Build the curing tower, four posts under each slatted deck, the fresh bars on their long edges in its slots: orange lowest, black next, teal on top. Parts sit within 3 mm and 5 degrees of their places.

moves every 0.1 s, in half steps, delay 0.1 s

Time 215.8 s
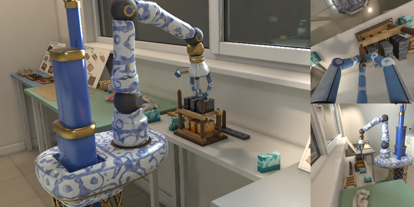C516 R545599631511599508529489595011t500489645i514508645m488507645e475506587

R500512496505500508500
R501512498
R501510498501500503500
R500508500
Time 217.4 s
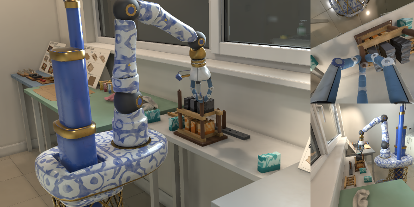C516 R545603630506599510529488595011t500489645i514508645m488507645e476506590

R503504499
R500506500t500517490i476487483m523488484
R500504500t500506498i491495496m509496496
Rt500499500i501500500m499500500
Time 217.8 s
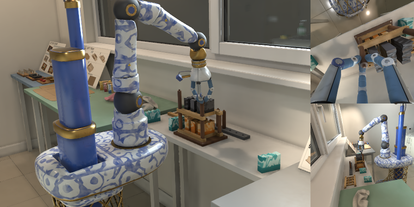C516 R546604630506599510529488595011t500489645i514508645m488507645e477506590

Rt500499500i501500500m499501500
Rt500498500i501501500m499501500
Rt500498500i501501500m499501500
Rt500493500i505503500m495503500
Rt500486500i511506500m489506500
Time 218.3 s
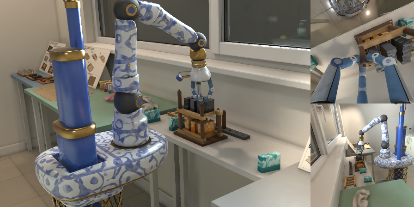C516 R546604630506599510529489595017t500486646i516510646m486509646e477506590

Rt500486500i511506500m489506500
Ri507504500
Ri502501500
hold
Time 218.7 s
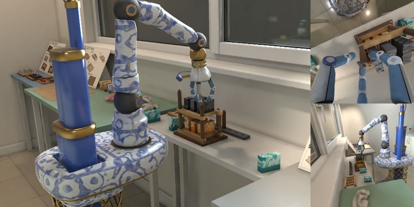C516 R546604630506599510529489595042t500472646i526515646m476514646e477506590

R500496500t500499501
R500476500
R500452500500502500500
R505426504500508500500i500500501
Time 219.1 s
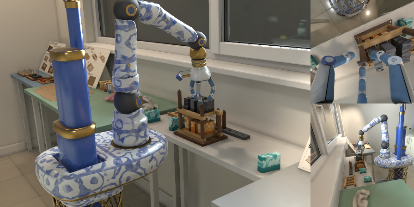C516 R546602630506599510529489595044t500470647i526515646m475515646e476506589

R512410513502516501500t500503500i499499501m501499501
R529418535501532503500t500504500i497498501m503498501
R547444557503546503500t500503499i497498499m502498499
R560492572503552503500t500511496i486492495m513492495
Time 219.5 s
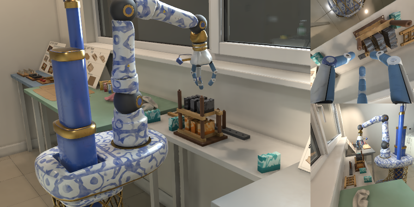C516 R547587632507599510537488592043t500471647i526515647m475515647e475506588

R563532576504554501500t500503499i496498499m503498499
R561558575504554501500t500508498i490495497m510495497
R556570571506554500500t500495502i505503502m495503502e548528598
R553578568506552500500m496503502e543534594
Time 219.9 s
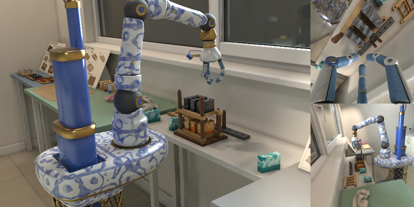C516 R559587647508599508569488571025t500479645i517510645m482510644e486508607

R550580564506552500500
R544586558504550500500
R536588550505544498500
R523576535505528498500
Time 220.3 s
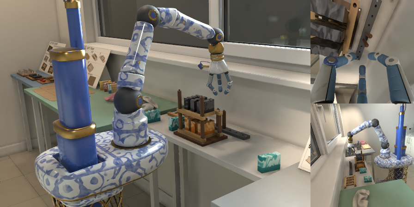C516 R571606663509599507593489535034t500475646i522512646m479513646e495517626

R512558518503514497500
R505536508
R502518505
hold
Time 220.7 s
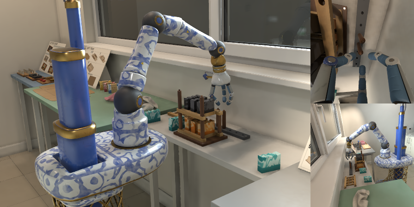C516 R574619668511599507597487522035t500474646i522513646m479513646e500522634

hold
hold
R500520500
R500538500
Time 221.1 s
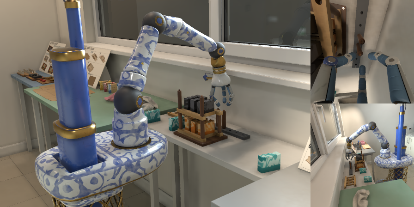C516 R575620668512599508597487522035t500474646i522513646m479513646e500523634

R500546500
R498544499
R498538499
R500528500t500503500i498499500m502498500
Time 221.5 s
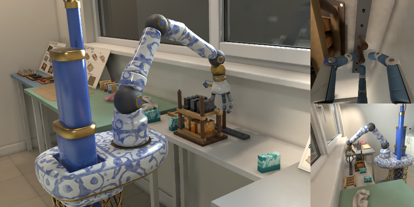C516 R574629668511599508597487522035t500474646i522513646m479513646e502525636

R500518500t500505500i497498500m504497500
R500512500i496498500
Rt500505500i496498500m504498500
Rt500505500i496498500m504498500
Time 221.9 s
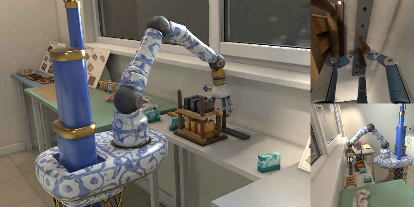C516 R574633669512599508597487522027t500479646i519511646m482510647e504527637

Rt500505500i496498500m504498500
Rt500505500i496498500m504498500
Rt500505500i496498500m504497500
Rt500505500i496498500m504497500
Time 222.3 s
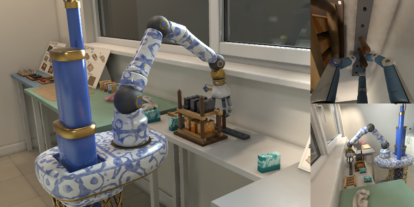C516 R574633669512599508597487522017t500485647i515509646m486508647e504527637

Rt500501499i499499499m502499499
Rt500510495i487492493m514492492
Rt500519488i476486483m525486482
Rt500525484i470482476m531482475
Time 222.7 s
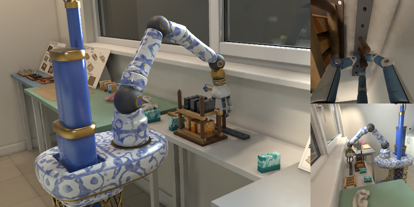C516 R574633668512599508597487522014t500486647i514508646m487508647e504527637

R500496500
R500478500
R500454500i471484478
R493428497
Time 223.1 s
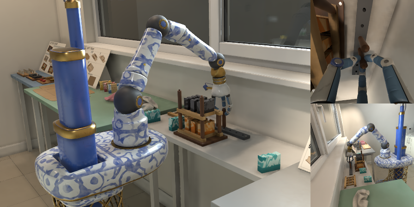C516 R574631669511599508597487522011t500488645i512507645m488507646e503526637

R482408495502500501500
R469400492
R458398492e447460458
R449398498
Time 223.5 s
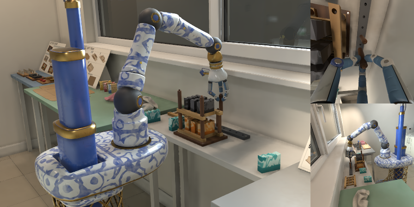C516 R571613668512599509597487522011t500488645i512507645m488507646e496519630

R443402508
R441408525
R439416541
R434436554
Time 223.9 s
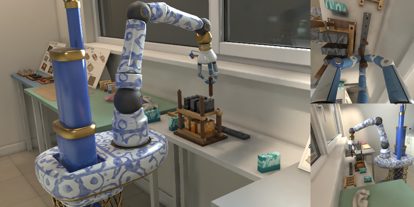C516 R558590670512599509597486522011t500488645i512507645m488507646e486512620

R433464558
R445518537
R464566510
R481574495
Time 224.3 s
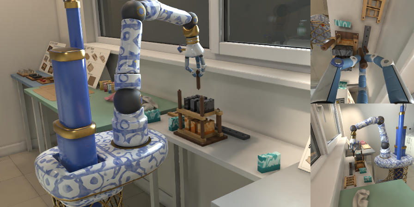C516 R545588679512599508597487522011t500488645i512507645m488507646e481510618

R492556493
R498532495
R499514497
R498504499
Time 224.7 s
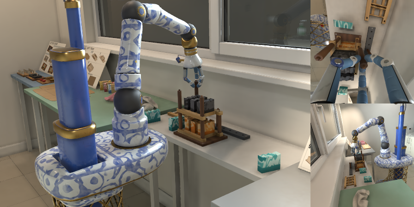C516 R543598678512599508597487522011t500488645i512507645m488507646e481511619

R500500500
hold
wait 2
R500510500498500499500
R497520501496500500500
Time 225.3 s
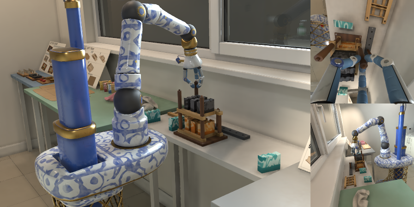C516 R543599678511599508597487522011t500488645i512507645m488507646e481511619

R497520501
R498514499
R500508500
R500508500
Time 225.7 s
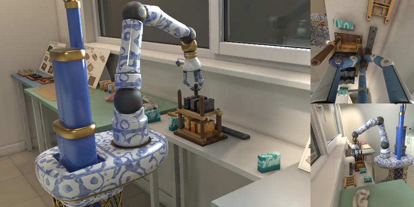C516 R543602678511599506597488522011t500488645i512507645m488507646e481511621

R500506500
R498504499t500522486i471484478m530482475
R500502500
hold
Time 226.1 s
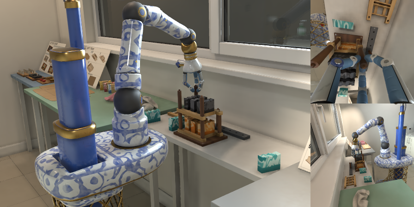C516 R543604678511599506597488522011t500488645i512507645m488507646e481512621

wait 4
R503500499
R503502499
R501504498t500517490i477488485m524485483
R500504500t500506497i492496496m509495495
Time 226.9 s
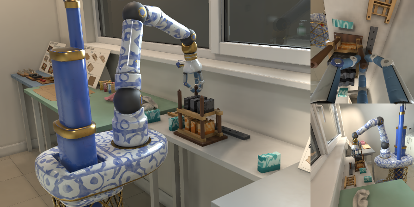C516 R543604678511599506597488522011t500488645i512507645m488507646e482512622

Rt500499500i501500500m500501500
R500500500t500499500i501501500m499501500
Rt500498500i501501500m499501500
Rt500498500i501501500m499501500
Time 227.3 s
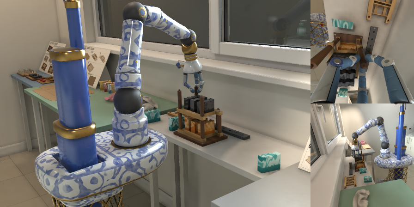C516 R543605678511599506597488522016t500486646i514509646m486509647e482512622

Rt500494500i505502500m495503500
Rt500488500i511506500m489506499
Rt500487501m489506500
Ri508504501m492504500
hold
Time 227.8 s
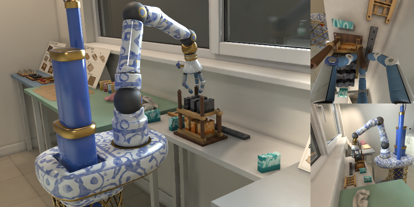C516 R543605678511599506597488522035t500475646i522513646m478513646e482512622

hold
R500496500
R500476500
R499452497
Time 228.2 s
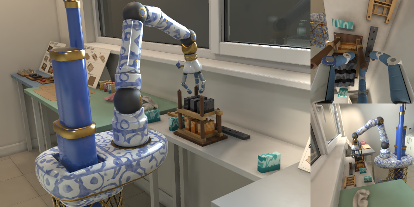C516 R543605678511599506597488522043t500471647i526514647m474515646e482512622

R491428486
R480412473t500503500i497499500m502499500
R469410452t500503499i496498499m503498499
R465420435t500512496i486492494m514492495
